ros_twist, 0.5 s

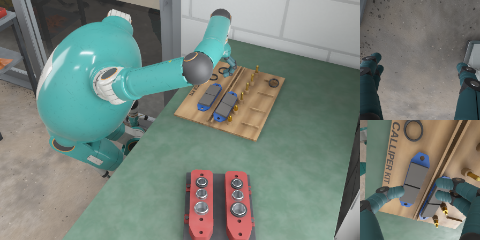R 463 -89 940, 0 -1 -100, 99 -12 0, 48, tips 0 -33 129, 12 32 131, -12 32 130. L 85 353 217, 0 0 -100, 0 -100 0, 126, tips 0 75 145, 12 -74 147, -12 -74 147. Base. Camera 242 -1273 1812, 5 73 -68, 100 -7 0

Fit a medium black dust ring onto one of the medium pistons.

right_twist: {linear: {x: 0.005, y: 0.168, z: -0.030}, angular: {x: 0.00, y: -0.01, z: 0.00}}
right_gripper: {position: 0.048}
right_thumb: {thumb_x: 0.000, thumb_y: 0.000, thumb_z: 0.000}
right_index: {index_x: 0.000, index_y: 0.000, index_z: 0.000}
right_middle: {middle_x: 0.000, middle_y: 0.000, middle_z: 0.000}
left_twist: {linear: {x: 0.000, y: 0.000, z: 0.000}, angular: {x: 0.00, y: 0.00, z: 0.00}}
left_gripper: {position: 0.126}
left_thumb: {thumb_x: 0.000, thumb_y: 0.000, thumb_z: 0.000}
left_index: {index_x: 0.000, index_y: 0.000, index_z: 0.000}
left_middle: {middle_x: 0.000, middle_y: 0.000, middle_z: 0.000}
cmd_vel: {linear: {x: 0.000, y: 0.000}, angular: {z: 0.000}}
